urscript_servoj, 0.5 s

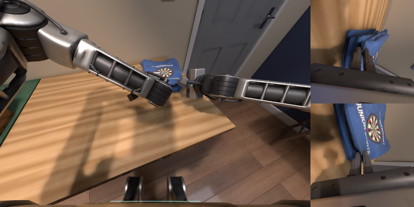R joints 77 55 -92 122 -156 46 -13, 517 -119 899, 77 38 -51, 53 6 85, 6. L joints 104 7 -118 110 40 -87 33, 499 13 899, 84 11 -53, 53 7 85, 7. Torso joints 330. Base. Head 0 49. Camera 118 0 1201, 66 0 -75, 0 -100 0
servoj([1.3432, 0.9675, -1.5981, 2.1377, -2.7153, 0.7994, -0.2276]) # right
rq_move(240) # right
servoj([1.8206, 0.1268, -2.0618, 1.9271, 0.7054, -1.5121, 0.5718]) # left
rq_move(238) # left
set_torso([0.330])
set_base([0.000, 0.000, 0.0000])
set_head([-0.0010, 0.8508])

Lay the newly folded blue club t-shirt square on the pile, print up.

servoj([1.3585, 0.9677, -1.6023, 2.1444, -2.6795, 0.8139, -0.2436]) # right
rq_move(241) # right
servoj([1.8217, 0.1286, -2.0535, 1.9326, 0.7208, -1.5133, 0.5653]) # left
rq_move(240) # left
